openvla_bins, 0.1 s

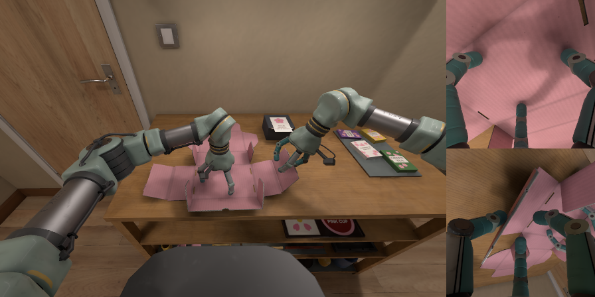R 205 53 594, -38 70 61, -92 -26 -29, 41, tips 0 -29 147, 24 14 147, -24 14 146. L -9 112 633, 1 74 67, -100 1 1, 111, tips 0 65 146, 53 -33 146, -56 -31 147. Base. Head -1 42. Camera 525, 0 -74 -67

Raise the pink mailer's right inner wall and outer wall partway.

117 124 124 128 136 119 73 128 128 128 128 128 128 128 128 128 128 128 128 128 128 128 209 128 128 128 128 128 128 128 128 128 128 128 128 128 128
